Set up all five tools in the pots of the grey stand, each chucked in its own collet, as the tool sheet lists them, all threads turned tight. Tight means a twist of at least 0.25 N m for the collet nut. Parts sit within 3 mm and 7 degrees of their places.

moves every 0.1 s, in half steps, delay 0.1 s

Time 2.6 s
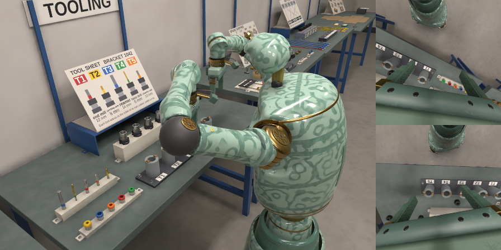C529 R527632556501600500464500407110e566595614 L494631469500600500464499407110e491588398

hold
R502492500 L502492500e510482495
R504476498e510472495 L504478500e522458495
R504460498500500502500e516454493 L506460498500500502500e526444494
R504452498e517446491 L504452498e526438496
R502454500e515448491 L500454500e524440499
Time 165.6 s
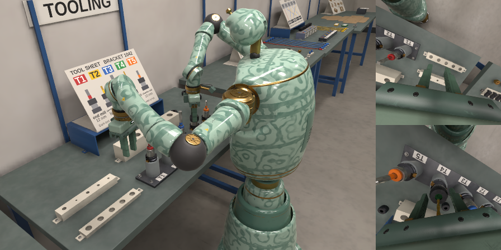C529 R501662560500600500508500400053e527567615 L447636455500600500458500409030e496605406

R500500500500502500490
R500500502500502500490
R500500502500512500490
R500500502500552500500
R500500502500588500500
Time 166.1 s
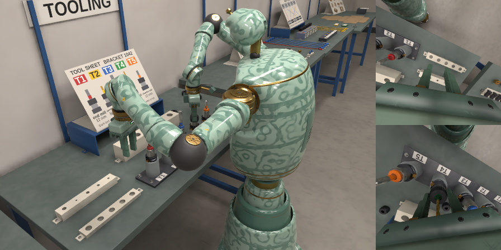C529 R501662560500600500504500400041e527567614 L447636455500600500458500409030e496605406

R500500502500600500500
R500500502500600502500
R500500502500602502500e504490492
R500500502500602502500
R500500502500602502500
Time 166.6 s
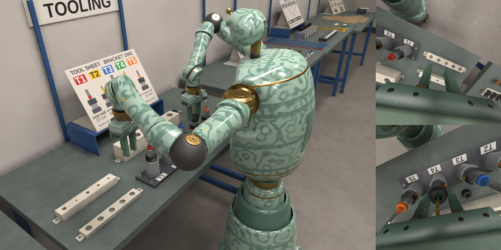C529 R501662560501600500424501436041e527566613 L447636455500600500458500409030e496605406

R500500502500602502500
R500500502500602502500e503488490
R500500502500600502500
R500500502500600502500
R500500502500602502500
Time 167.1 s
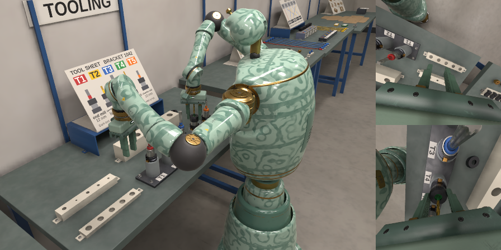C529 R501662560501600500404501527041e528564611 L447636455500600500458500409030e496605406

R500500502502602502500
R500500502502600500500e505482482
R500500502502600500500
R500500502502600502500
R500500502502602502500
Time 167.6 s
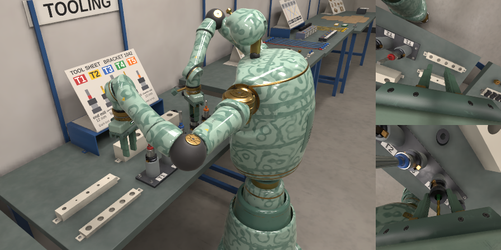C529 R501662560501600499468501595041e529561608 L447636455500600500458500409030e496605406

R500500502502600500500
R500500502502600500500
R500500502502602500500
R500500502502602500500
R500500504502600500500
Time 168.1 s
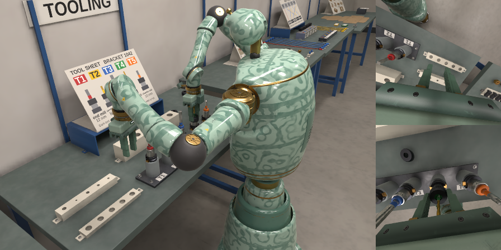C529 R501663559500600499568500573041e531556602 L447636455500600500458500409030e496605406

R500500504502600500500
R500500502502602500500
R500500502500602500500
R500500502500598502500
R500500504502588502500
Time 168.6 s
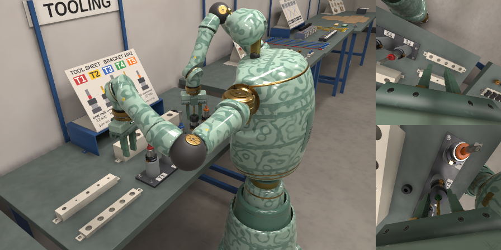C529 R501663559501600499600499495041e532552595 L447636455500600500458500409030e496605406

R498500504502572500500
R498500502500540500500
hold
R498498502500502502500
hold
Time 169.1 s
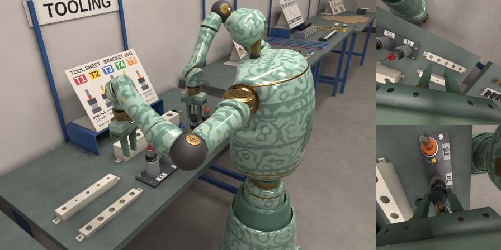C529 R501663560501600500585499447041e534550590 L447636455500600500458500409030e496605406

R498498502500514502500
R498500502500554502500e508490465
R498500500500592500500
R496498500502606502500
R494498502502594502512
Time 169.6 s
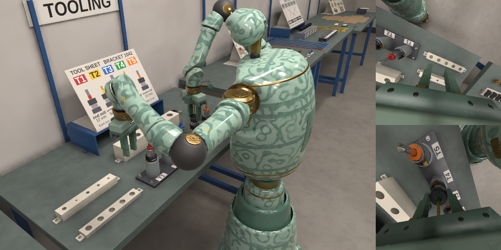C529 R502663559502600499550498413041e538547576 L447636455500600500458500409030e496605406

R494498504502552504500
R496498504502518504500
hold
R502500500500486500500
R502500500500444500500
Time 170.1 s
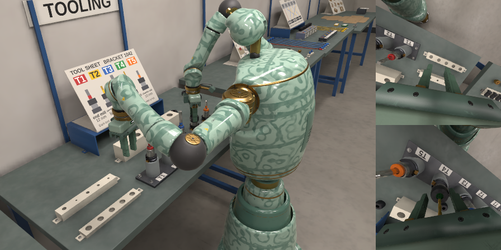C529 R501662560500600500519500402052e540547568 L447636455500600500458500409030e496605406

R502500500500408500500
R502500500500394498500e485504555
R502500500502392498500e478510573
R502500498500394500500e475518588
R500498498500408500500e479522577
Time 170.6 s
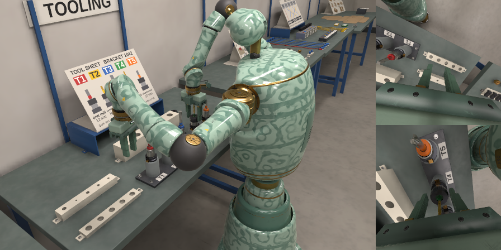C529 R501663560501600500589500454052e535549586 L447636455500600500458500409030e496605406

R500498502500450500500
R500500502500486500500
hold
R502500498502500500460
R500500500502500500460
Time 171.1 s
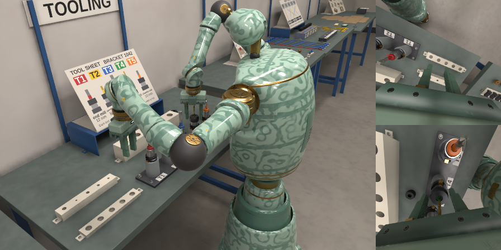C529 R501663560500600500599500486052e534550591 L447636455500600500458500409030e496605406

R500498500500502502490
R498498500500502500490
R498498500500514500490
R500498500500556502500
R500500500500594502500
